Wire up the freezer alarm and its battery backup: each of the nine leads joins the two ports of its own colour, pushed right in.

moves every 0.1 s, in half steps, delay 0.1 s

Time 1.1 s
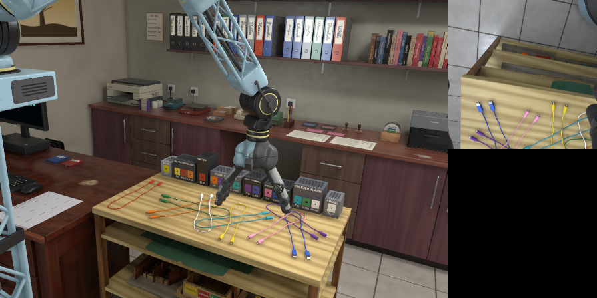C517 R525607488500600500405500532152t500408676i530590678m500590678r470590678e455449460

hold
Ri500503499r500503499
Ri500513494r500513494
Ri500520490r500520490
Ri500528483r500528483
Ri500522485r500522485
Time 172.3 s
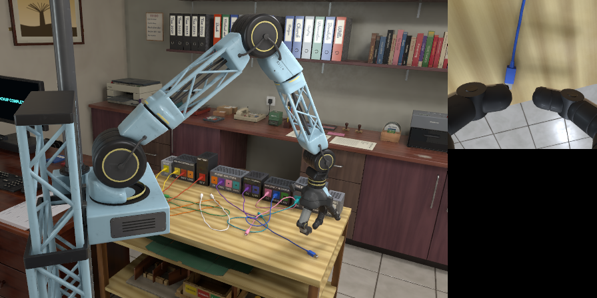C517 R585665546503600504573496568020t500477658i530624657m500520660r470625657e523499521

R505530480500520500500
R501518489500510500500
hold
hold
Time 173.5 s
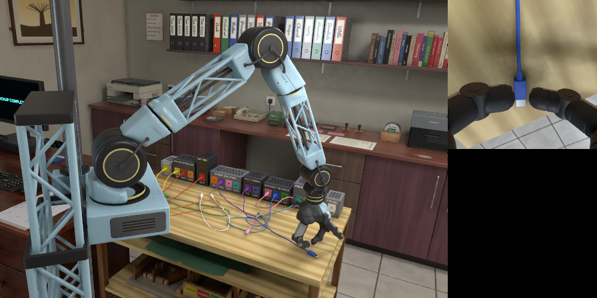C517 R583680546504600502584496554012t500480657i530622659m500516659r470622660e529509528

R495530505r500503497
R496522501i500504496r500503497
R500510500r500504496
Rr500504496
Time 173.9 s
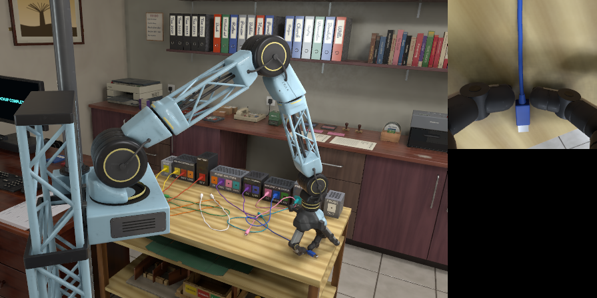C517 R582685547504600502584496554013t500481657i530621660m500517660r470622659e531512529

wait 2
Rt500502501i500503497m500497500r500503497
Rt500504501m500495500
hold
Rt500503501m500495500r500503497
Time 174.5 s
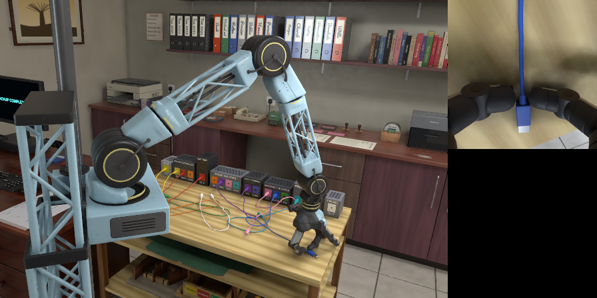C517 R582685547503600502584496554010t500482657i530621660m500515660r470622660e531512529

Rt500503501m500495500
Rt500503501m500495500
Rt500503501m500495500
Rt500501500i500503497m500497498
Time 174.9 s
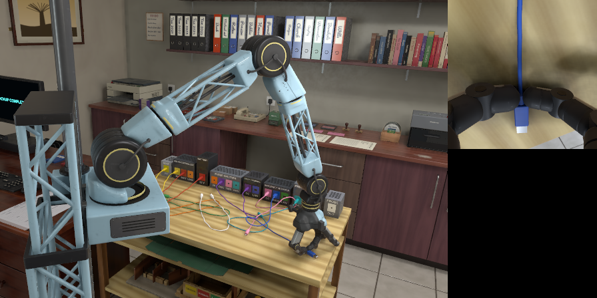C517 R582685547504600502584496554001t500486657i530621660m500510661r470621661e531512529

Rt500502499i500501499m500494497r500501499
Ri500498501r500498501
R502500499i500497502r500497502
R502492499i500498501r500498501
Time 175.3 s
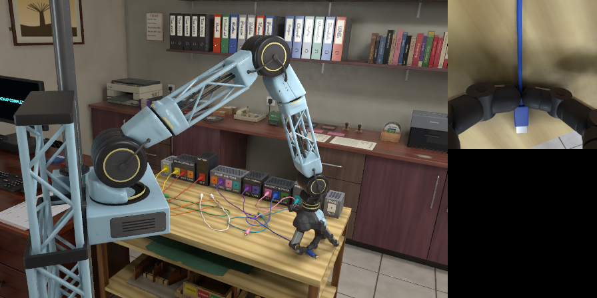C517 R582685547504600502584496554000t500486657i530617664m500509660r470617664e531512529

R500482500i500501499r500501499
R500474500i500502498r500502498
R500464500i500503498m500496498r500503498
R500458500e476470504
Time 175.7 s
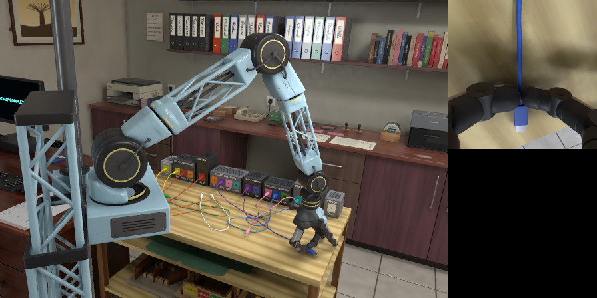C517 R582682547504600503584495554000t500486657i530611668m500509660r470611668e529510528

R499462498e477474506
R500480500e488488503
Re498498501
hold
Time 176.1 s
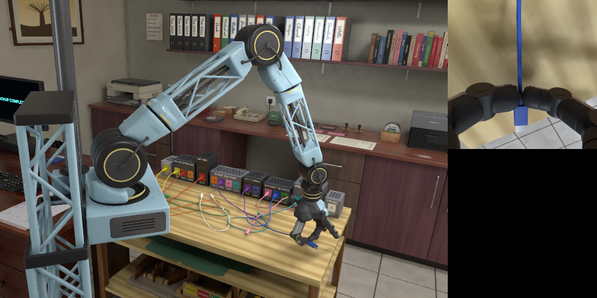C517 R582676547504600503584495554000t500486657i530614666m500509660r470614666e526505528

hold
hold
R496484507498492501500
R490466517498482501500
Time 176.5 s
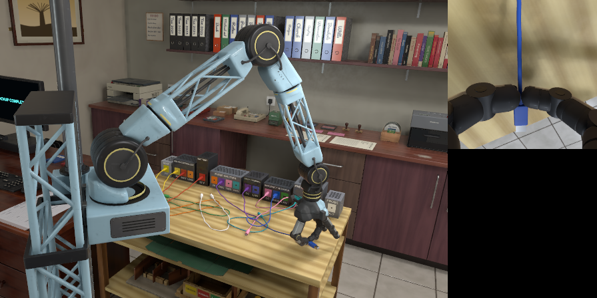C517 R582676547504600502584496554000t500486657i530614666m500509660r470614666e525504529

R485454529500472500500
R479454537500464500500
R473458551500456500500i500499500m500495497r500499500
R464462566500450500500t500503499i500498501r500498501
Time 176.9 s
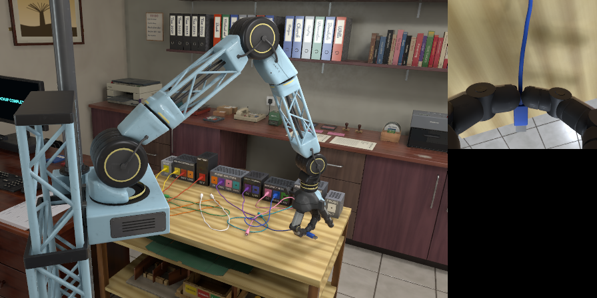C517 R579666553503600503570496571000t500486657i530614666m500509660r470614666e519498528

R459470578499446498500
R454482581499442498500i500496503r500495503
R452490584500442500500i500496503
R452496584500444500500i500497502m500494497
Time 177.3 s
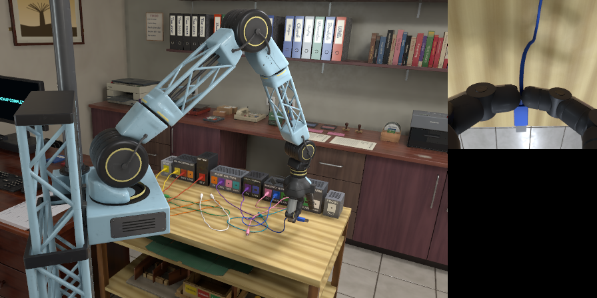C517 R571661567503600504542495591000t500486657i530612667m500509660r470612667e515495531

R453500585500442500500i500500499r500498501
R453500585500442500500i500501499
R454500583500442500500i500499500
R452500582500444500500
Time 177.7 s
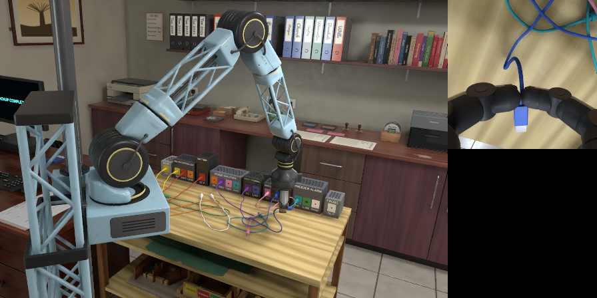C517 R561661587501600504496496600000t500486658i530610668m500509660r470607670e514496537

R452500584501444498500
R453500585502444499500
R452500584502442499500
R454502583502442499500
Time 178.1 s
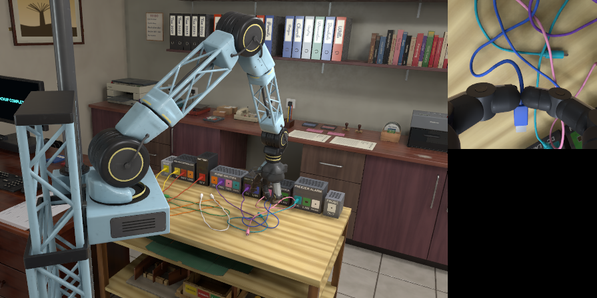C517 R551661604500600505456495590000t500486658i530608669m500509661r470607670e513499542

R455506585502444499500
R459512584502446499500
R465518578502450499500
R471522568502454499500
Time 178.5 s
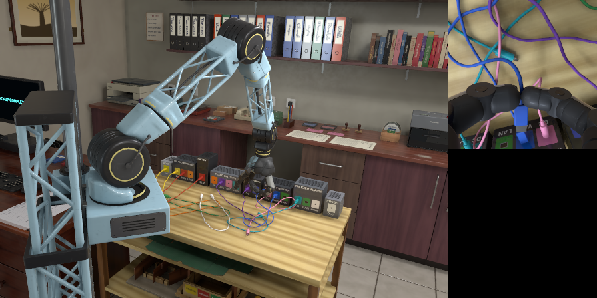C517 R542663621498600506424495565000t500486658i530608669m500509661r470607670e515506549

R480526562502462499500
R484530554500468500500
R490534546500480500500
R493534541502490499500
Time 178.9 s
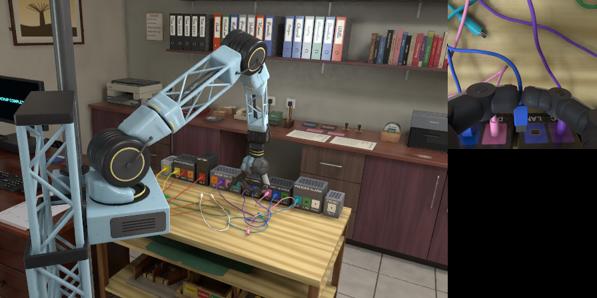C517 R537668634497600505410495543000t500486658i530608669m500509661r470607670e517515556

R496528532
R499522521i500498501m500495497r500498501
R501512510t500502499m500496498r500499501
Ri500499501
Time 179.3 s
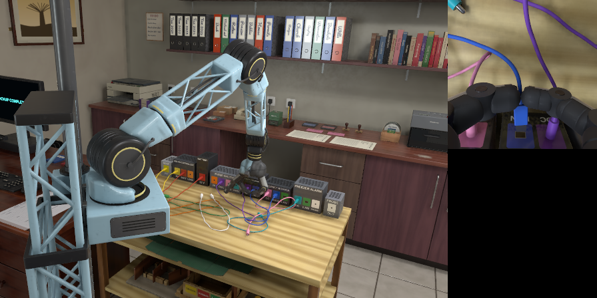C517 R537674640497600505409495541000t500486658i530607670m500509661r470606670e518520560

Ri500501500r500501500
hold
R500500500
R504500507500500508500
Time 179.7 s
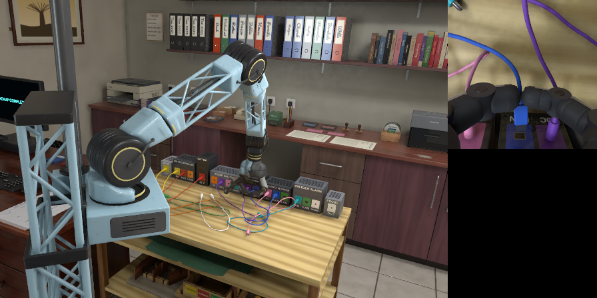C517 R537674640497600506409495541000t500486658i530607670m500509661r470607670e518520560

R509500516502500514500r500501499
R512504515m500495497
R508506512i500499500r500500499
R500502508501500502500r500499500
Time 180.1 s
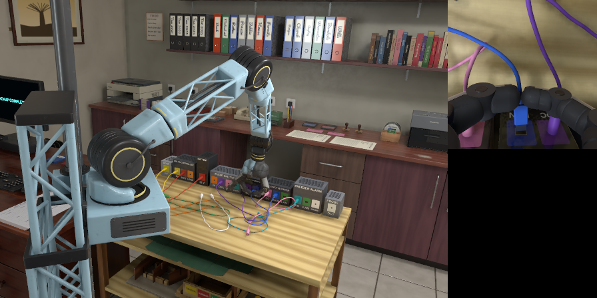C517 R538675642491599506409489541000t500486658i530607670m500509661r470608670e522525558

R501500502
Ri500501500
hold
hold
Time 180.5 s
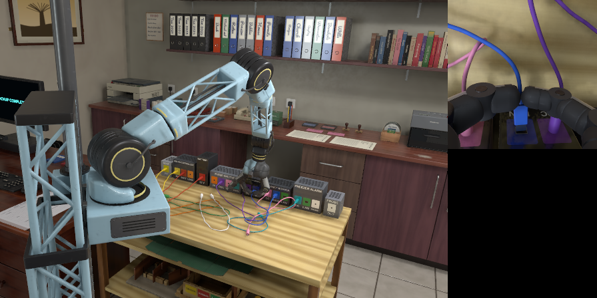C517 R539675643490599507409488541000t500486658i530607670m500509661r470607670e523526558

hold
R500500500501500498500
R501502502
R502502506
